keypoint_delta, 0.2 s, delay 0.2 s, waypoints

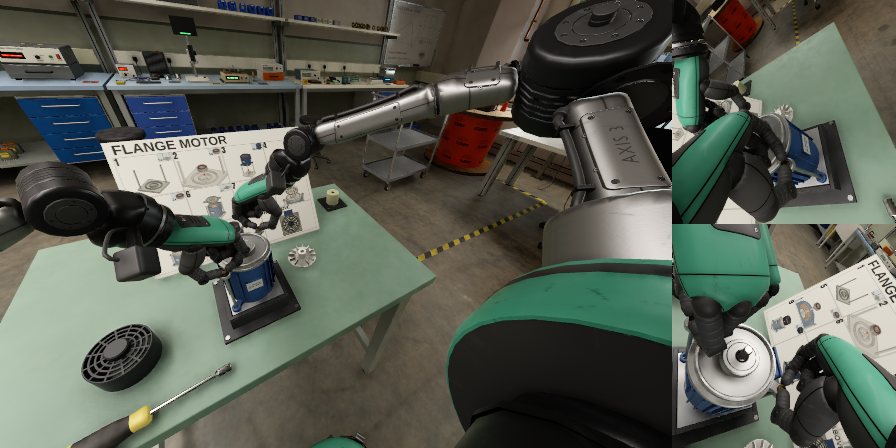R -143 329 371, 1 100 -1, -99 1 13, 0, tips 17 35 106, 19 55 108, 7 44 67, -10 40 59, -21 40 54. L -170 329 249, -1 100 1, -65 -1 -76, 0, tips 17 -35 106, 19 -56 108, 6 -44 67, -10 -40 59, -21 -40 54. Base. Head -33 32. Camera 491, 5 63 77, 100 -8 0

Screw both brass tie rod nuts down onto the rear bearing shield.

R501502501499501494501501503t501507497i501494497m500500498r500501498l500500499 L499502501500501501506501494t501493497i501507497m500500498r500499499l500500499 B500500500 E503501
